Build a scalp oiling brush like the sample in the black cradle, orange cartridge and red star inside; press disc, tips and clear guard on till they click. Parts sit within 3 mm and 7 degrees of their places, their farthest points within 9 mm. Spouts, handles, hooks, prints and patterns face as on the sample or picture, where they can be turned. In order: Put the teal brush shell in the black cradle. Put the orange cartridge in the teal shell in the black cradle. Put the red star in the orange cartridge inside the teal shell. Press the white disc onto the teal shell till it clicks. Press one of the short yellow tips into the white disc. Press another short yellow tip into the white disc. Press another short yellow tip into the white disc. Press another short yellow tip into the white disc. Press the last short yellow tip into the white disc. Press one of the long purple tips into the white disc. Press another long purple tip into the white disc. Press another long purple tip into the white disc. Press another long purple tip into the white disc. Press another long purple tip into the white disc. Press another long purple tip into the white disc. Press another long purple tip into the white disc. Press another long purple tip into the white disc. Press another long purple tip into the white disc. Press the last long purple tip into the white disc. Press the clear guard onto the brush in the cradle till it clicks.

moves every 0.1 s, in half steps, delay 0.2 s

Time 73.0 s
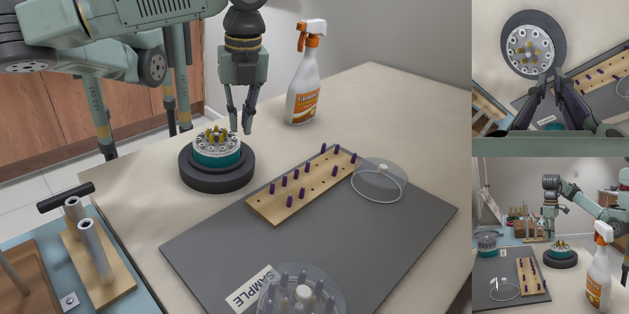C538 R507581378500600501599500516013e420539368

R556570439498498499500
R541564456
R523550473498498499500
R510526489
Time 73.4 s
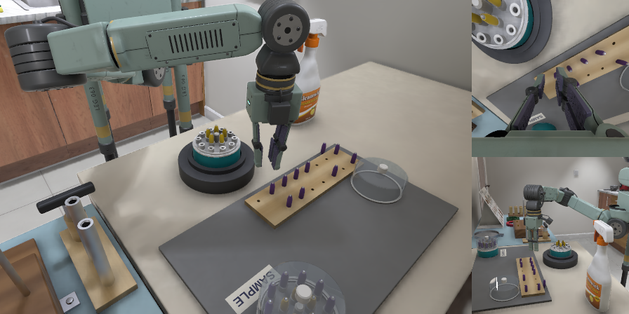C538 R520596364499600501598501518020e431547364

hold
hold
hold
R498512499
